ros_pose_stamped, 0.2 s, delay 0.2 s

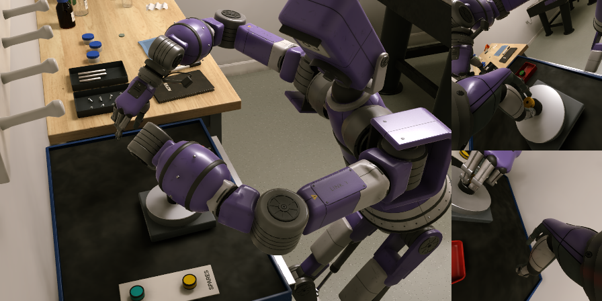R 563 -245 125, 29 -18 -94, 75 65 10, 35, tips 16 12 124, 15 81 125, 6 43 74, -10 40 66. L 496 -37 91, 0 0 -100, 40 91 0, 26, tips 16 -25 124, 24 -67 125, 6 -67 125, -10 -42 57. Base. Camera 665 862 888, -25 -75 -61, -95 32 -1
right_pose: {position: {x: 0.5634, y: -0.2452, z: 0.1246}, orientation: {x: 0.416, y: 0.893, z: -0.023, w: 0.173}}
right_gripper: {position: 0.0350}
right_thumb: {thumb_x: 0.0155, thumb_y: 0.0121, thumb_z: 0.1244}
right_index: {index_x: 0.0151, index_y: 0.0809, index_z: 0.1252}
right_middle: {middle_x: 0.0063, middle_y: 0.0435, middle_z: 0.0740}
right_ring: {ring_x: -0.0099, ring_y: 0.0405, ring_z: 0.0659}
left_pose: {position: {x: 0.4957, y: -0.0369, z: 0.0908}, orientation: {x: 0.206, y: 0.978, z: 0.000, w: 0.002}}
left_gripper: {position: 0.0264}
left_thumb: {thumb_x: 0.0160, thumb_y: -0.0254, thumb_z: 0.1243}
left_index: {index_x: 0.0238, index_y: -0.0665, index_z: 0.1252}
left_middle: {middle_x: 0.0059, middle_y: -0.0671, middle_z: 0.1249}
left_ring: {ring_x: -0.0101, ring_y: -0.0418, ring_z: 0.0568}
base: {forward: 0.0000, left: 0.0000, turn_left: 0.000}

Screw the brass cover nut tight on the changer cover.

right_pose: {position: {x: 0.5632, y: -0.2448, z: 0.1248}, orientation: {x: 0.416, y: 0.893, z: -0.023, w: 0.173}}
right_gripper: {position: 0.0352}
right_thumb: {thumb_x: 0.0157, thumb_y: 0.0120, thumb_z: 0.1244}
right_index: {index_x: 0.0153, index_y: 0.0806, index_z: 0.1253}
right_middle: {middle_x: 0.0063, middle_y: 0.0435, middle_z: 0.0741}
right_ring: {ring_x: -0.0099, ring_y: 0.0405, ring_z: 0.0658}
left_pose: {position: {x: 0.4962, y: -0.0361, z: 0.0905}, orientation: {x: -0.120, y: 0.993, z: 0.003, w: 0.002}}
left_gripper: {position: 0.0271}
left_thumb: {thumb_x: 0.0158, thumb_y: -0.0253, thumb_z: 0.1243}
left_index: {index_x: 0.0238, index_y: -0.0677, index_z: 0.1252}
left_middle: {middle_x: 0.0058, middle_y: -0.0672, middle_z: 0.1249}
left_ring: {ring_x: -0.0100, ring_y: -0.0398, ring_z: 0.0650}
base: {forward: -0.0001, left: 0.0000, turn_left: 0.000}
